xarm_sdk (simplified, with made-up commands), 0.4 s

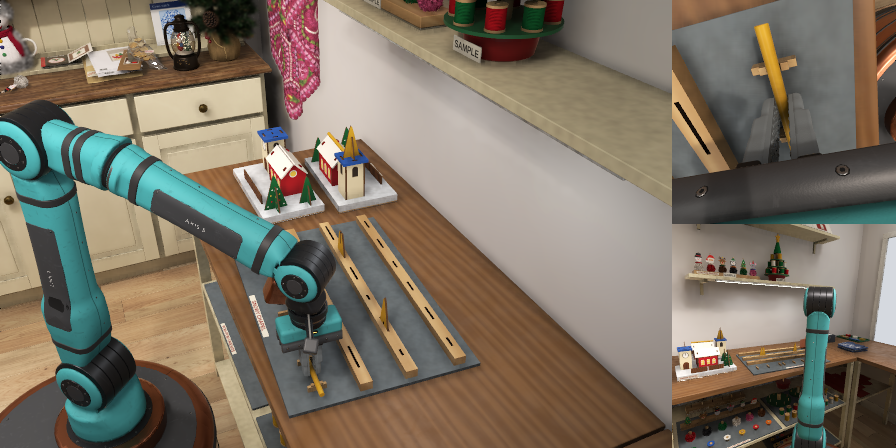R 337 -480 32, 0 0 -100, -94 34 0, 10. Base. Camera -140 -1181 893, 51 66 -54, 78 -62 -2
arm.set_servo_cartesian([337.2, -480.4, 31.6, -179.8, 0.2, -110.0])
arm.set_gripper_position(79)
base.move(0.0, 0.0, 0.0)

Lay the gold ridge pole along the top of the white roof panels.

arm.set_servo_cartesian([339.1, -477.8, 41.9, -179.8, 0.2, -110.0])
arm.set_gripper_position(0)
base.move(-0.2, -0.1, 0.0)
